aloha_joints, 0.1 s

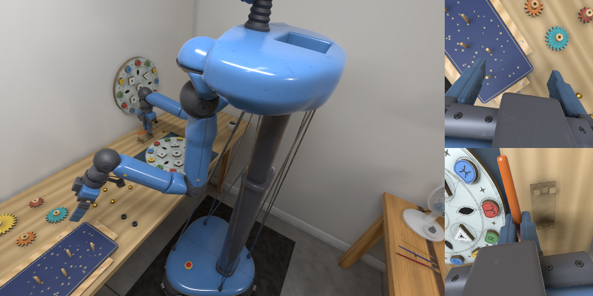R joints -13 29 73 2 -104 -78, 582 -93 96, -5 3 -100, 100 2 -5, 11. L joints 44 -7 133 -1 -94 1, 356 487 187, 36 38 -85, 72 -70 0, 94. Torso joints 774. Base. Camera -219 734 880, 29 -74 -61, -87 -46 15
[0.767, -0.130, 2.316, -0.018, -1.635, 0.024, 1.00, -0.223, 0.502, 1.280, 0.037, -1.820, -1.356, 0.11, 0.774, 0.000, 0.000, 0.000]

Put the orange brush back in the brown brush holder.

[0.768, -0.130, 2.317, -0.018, -1.635, 0.023, 1.00, -0.243, 0.592, 1.050, -0.127, -1.682, -1.336, 0.00, 0.774, 0.000, 0.000, 0.000]
